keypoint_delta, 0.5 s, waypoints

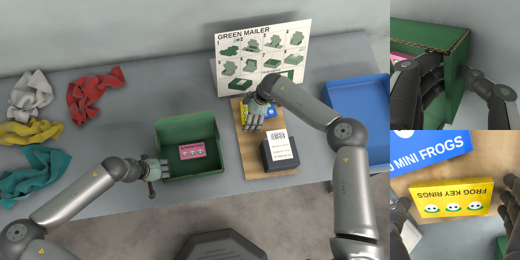R 221 1273 496, -15 99 0, 3 0 -100, 118, tips 0 -69 145, 23 67 146, 0 67 147, -23 67 147. L -117 1246 259, 34 92 19, -92 37 -11, 5, tips 0 12 144, 23 -9 147, 0 -10 146, -23 -9 146. Base. Camera 1302, 0 95 32, 100 0 0

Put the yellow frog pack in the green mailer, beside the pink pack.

R500500500502500475500500527t500513500i500485500m500486500r500487500 L500500500505498500496501499t500476488i500517492m500513493r500519490 B500500500
